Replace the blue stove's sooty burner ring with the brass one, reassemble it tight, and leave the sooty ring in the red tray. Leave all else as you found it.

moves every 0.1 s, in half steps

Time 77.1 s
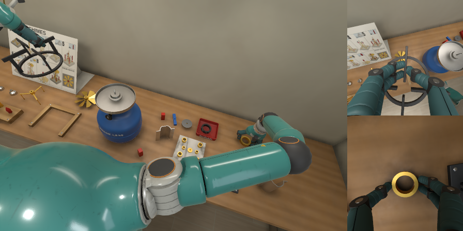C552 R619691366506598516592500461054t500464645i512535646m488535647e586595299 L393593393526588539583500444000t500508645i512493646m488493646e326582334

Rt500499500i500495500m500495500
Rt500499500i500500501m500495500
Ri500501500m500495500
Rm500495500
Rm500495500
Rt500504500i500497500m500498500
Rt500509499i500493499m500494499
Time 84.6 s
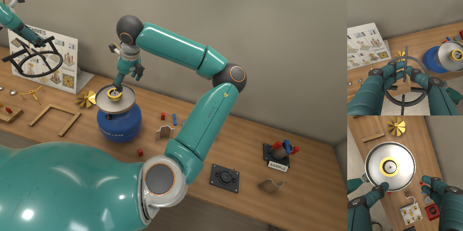C552 R473615377486596522555489583069t500456645i512543647m488543647e548577346 L393593393526588539583500444000t500508645i512493646m488493646e326581334

R604498513523502499500
R601500513523502499500
R597510513525502498500
R591524512525502498500
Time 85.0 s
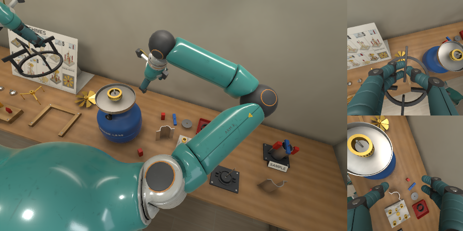C552 R495617380487591540556473579069t500456645i512543647m488543647e567581331 L393593393526588539583500444000t500508645i512493646m488493646e325581334

R586542511525502498500e568518410
R578556509523502499500e557516411
R572570508518502498500
R568576509512500497500
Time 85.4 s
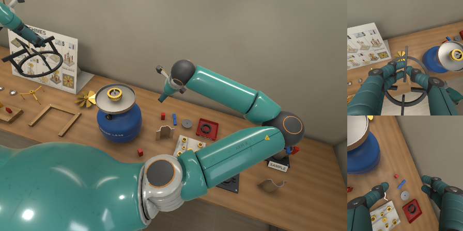C552 R511629382489584553556461573069t500456645i512543647m488543647e579585312 L393593393526588539583500444000t500508645i512493646m488493646e326581334

R564576511502496496500
R564576511491494494500
R564574513480492491500
R562574515472490490500
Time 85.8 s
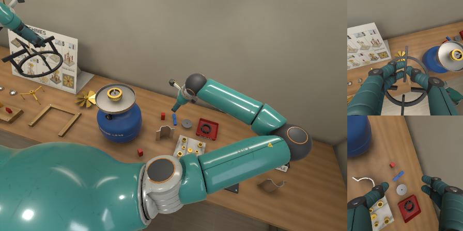C552 R525646385491589545550465579069t500456645i512543647m488543647e583588304 L393593393526588539583500444000t500508645i512493646m488493646e326581334

R555576515467488490500
R550580511467488490500
R542582509466488489500e486526548
R537586509466490489500
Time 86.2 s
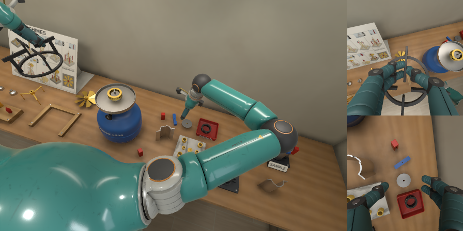C552 R535664386494598520541484590069t500456645i512543647m488543647e581593312 L393593393526588539583500444000t500508645i512493646m488493646e326582334

R530584509469490489500
R526580507472490490500
R518558505478492493500
R509536503487496494500
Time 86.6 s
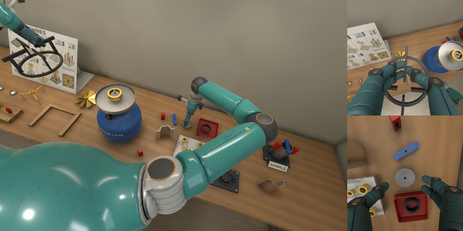C552 R540678387499600501534499594069t500456645i512543647m488543647e577601323 L393593393526588539583500444000t500508645i512493646m488493646e326582335

R506516501
hold
R502500499500500500500
hold
R500502500t500501500
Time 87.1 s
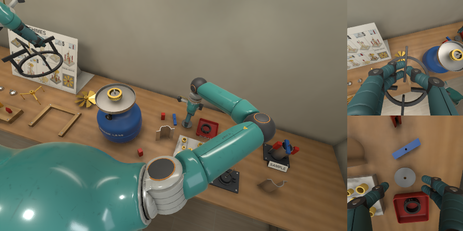C552 R541680387500600500534500594069t500456645i512543647m488543647e576602324 L393593393526588539583500444000t500508645i512493646m488493646e326582335

R498512501t500505500i500497500m500497500
R499526498t500502500i500498500m500498500
R499536498t500505500i500496500m500496500
R500538500t500504500i500496500m500496500
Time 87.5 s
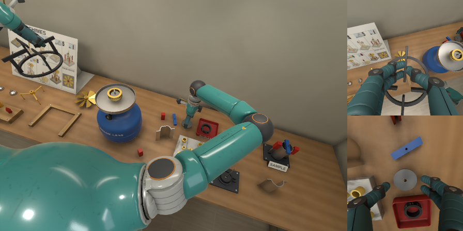C552 R541685387500600500534500594064t500460645i512541647m488541647e576604325 L393593393526588539583500444000t500508645i512493646m488493646e326582335

R500532500t500505500i500495500m500495500
R500522500t500505500i500495500m500495500
Rt500505500i500495500m500495500
R500502500t500499500i500495500m500495500
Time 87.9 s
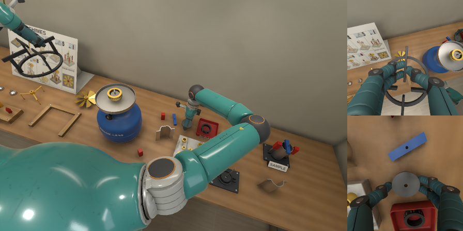C552 R541690387500600500534500594053t500465646i512536647m488535647e576607325 L393593393526588539583500444000t500508645i512493646m488493646e326582334

Ri500499500m500499500
Rt500506499i500497499m500497499
R500500500t500513498i500494499m500494499
Rt500516496i500491498m500491498
